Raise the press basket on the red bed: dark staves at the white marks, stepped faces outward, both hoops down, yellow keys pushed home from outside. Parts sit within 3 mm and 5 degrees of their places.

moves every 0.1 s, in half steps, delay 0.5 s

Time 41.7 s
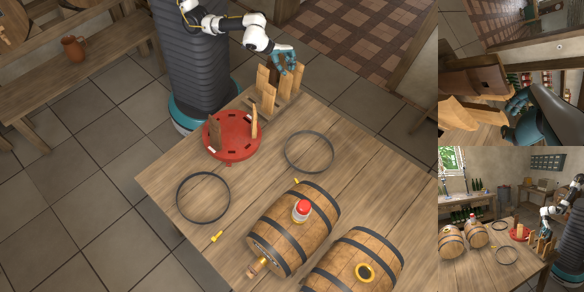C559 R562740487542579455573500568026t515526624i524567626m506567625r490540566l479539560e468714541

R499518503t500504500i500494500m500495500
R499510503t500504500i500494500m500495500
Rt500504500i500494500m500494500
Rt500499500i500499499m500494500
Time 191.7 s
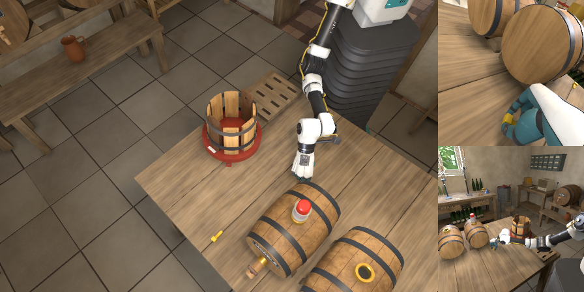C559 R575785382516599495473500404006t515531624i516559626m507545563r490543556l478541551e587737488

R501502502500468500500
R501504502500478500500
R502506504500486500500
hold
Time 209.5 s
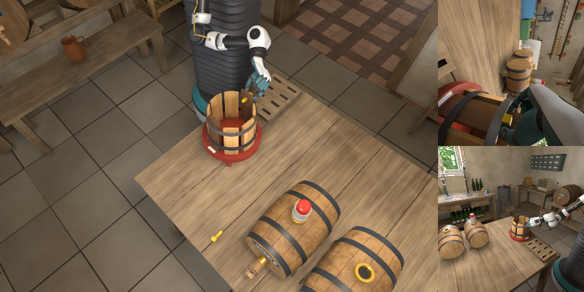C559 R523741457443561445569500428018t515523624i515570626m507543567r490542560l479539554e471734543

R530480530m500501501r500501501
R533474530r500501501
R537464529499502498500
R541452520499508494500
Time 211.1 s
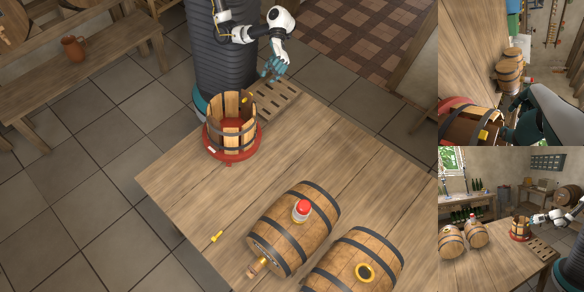C559 R538724464442565451559493420018t515524624i515570626m506544574r490540566l479539560e500736546

B496494504
B494492505
B493491505
B492489506
B491487507
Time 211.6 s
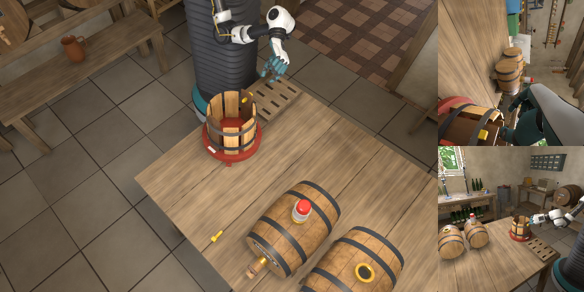C559 R538724463442565451560493420018t515524624i515570626m506544574r490540566l479539560e499736546

B489485508
B488484509
B486483510
B485481511
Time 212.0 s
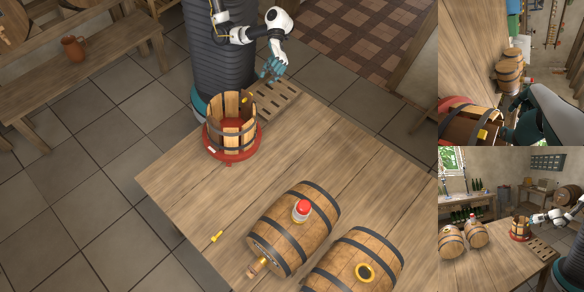C559 R537725462443565450560493421018t515524624i515570626m506544574r490540566l479539560e497736544

B485479511
B484478512
B482476513
B481475515
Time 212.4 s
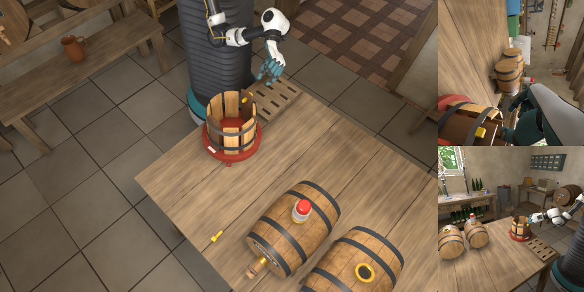C559 R535724461443565449562493422018t515524624i515570626m506544574r490540566l479539560e492736541

B480473515
B479472515
B478470516
B478469517
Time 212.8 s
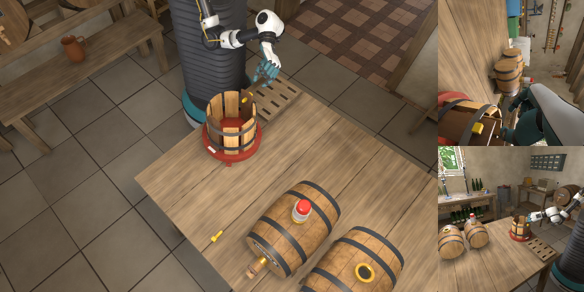C559 R530724457445565447565493424018t515524624i515570626m506544574r490540566l479539560e486736537

B477468518
B476467519
B474466519
B474465519
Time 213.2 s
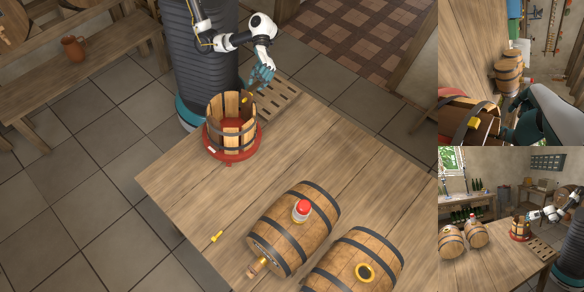C559 R525724453448565445568493427018t515524624i515570626m506544574r490540566l479539560e477736531

B473464520
B473463521
B472462521
B472461522
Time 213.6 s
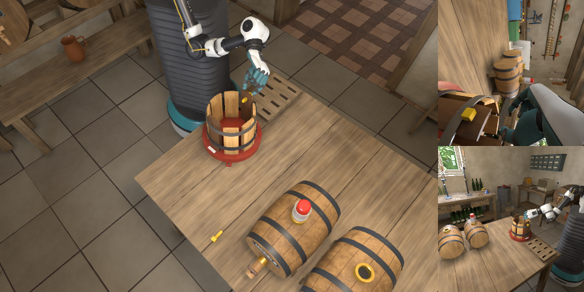C559 R519725448451565442572493431018t515524624i515570626m506544574r490540566l479539560e468736523

B471460522
B470460522
B470459522
B470458523
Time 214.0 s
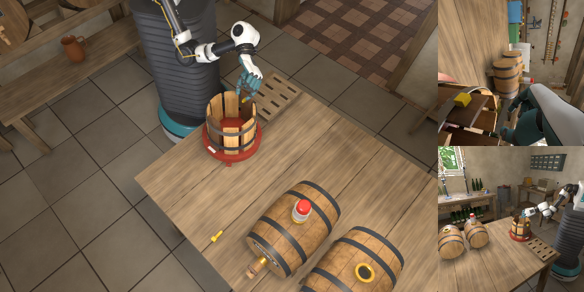C559 R513724442454565439576493435018t515524624i515570626m506544574r490540566l479539560e457736514

B470458524
B469459524
B468457524
B468457524
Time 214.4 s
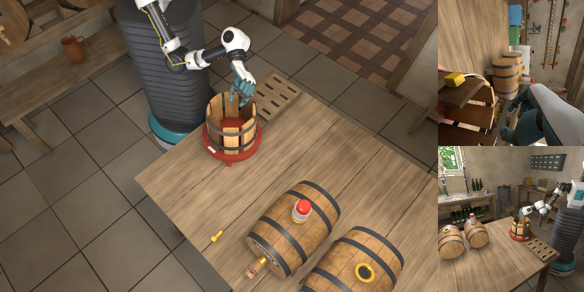C559 R506725435458565437580493440018t515524624i515570626m506544574r490540566l479539560e446736503

B469457523
B469457523
B468456524
B469457524
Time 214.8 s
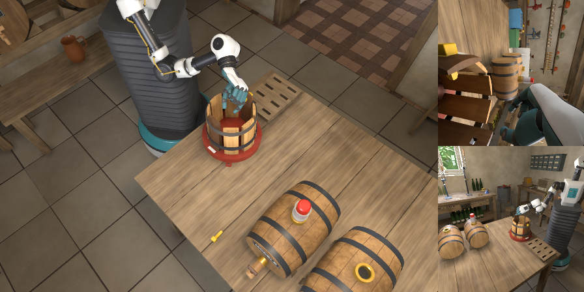C559 R501725428462565434583493445018t515524624i515570626m506544574r490540566l479539560e435736491

B469457524
B469457524
B468457524
B468457524
